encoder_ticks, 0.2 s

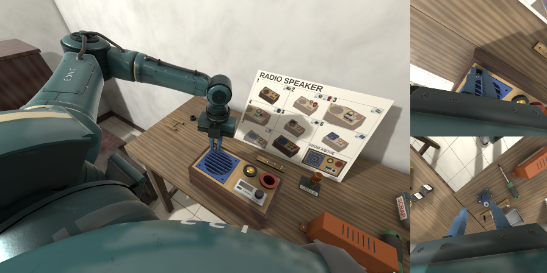R joints 118 90 -98 114 -81 108 -133, 335 -435 1063, 1 0 -100, 36 93 1, 49. L joints 102 56 -112 116 90 -76 -101, 404 240 915, 0 0 -100, 35 -94 0, 13. Torso joints 392. Base. Head 37 45. Camera 94 49 1322, 56 43 -71, 61 -80 0
3390,3074,937,3346,1121,3278,530,49,3205,2690,768,3367,3078,1185,894,13,392,0,0,2048,2472,2561

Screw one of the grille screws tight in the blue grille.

3391,3073,938,3344,1122,3280,530,49,3213,2696,761,3372,3080,1187,1233,23,390,0,0,2048,2472,2560
